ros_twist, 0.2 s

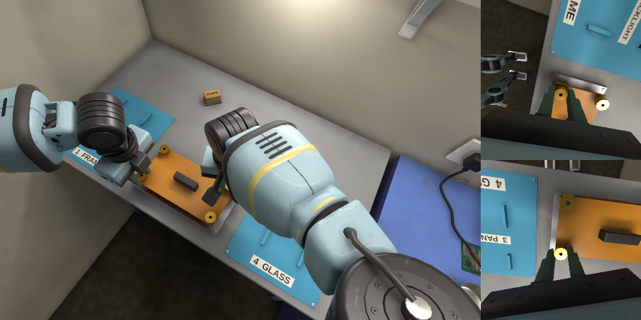R 520 -15 57, -2 0 -100, -22 98 0, 23. L 460 183 56, 1 -1 -100, 100 -7 1, 23. Base. Camera 309 -101 624, 44 14 -89, 39 -92 4

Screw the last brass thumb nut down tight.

right_twist: {linear: {x: 0.000, y: 0.000, z: 0.004}, angular: {x: 0.00, y: 0.01, z: -2.15}}
right_gripper: {position: 0.010}
left_twist: {linear: {x: -0.002, y: -0.005, z: 0.000}, angular: {x: 0.02, y: 0.02, z: -2.13}}
left_gripper: {position: 0.010}
cmd_vel: {linear: {x: 0.000, y: 0.000}, angular: {z: 0.00}}
